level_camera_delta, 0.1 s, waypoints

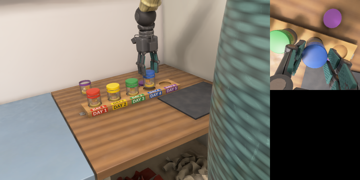R 34 333 985, 0 100 0, 87 0 49, 52. Base. Camera 447, -3 40 92, 100 8 0

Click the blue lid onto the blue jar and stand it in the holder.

R500516500501501500490 B500500500
